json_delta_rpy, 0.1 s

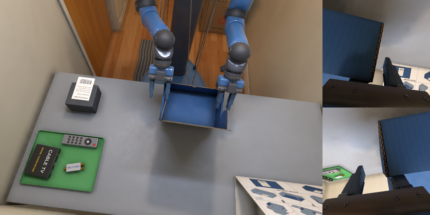R 520 -92 131, 64 2 -77, 0 100 3, 55. L 528 179 123, 60 -2 -80, 2 100 -1, 34. Base. Camera 923 -73 896, -41 0 -91, -11 99 5

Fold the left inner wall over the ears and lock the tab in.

{"right": {"grip": 0.53}, "left": {"grip": 0.32}}
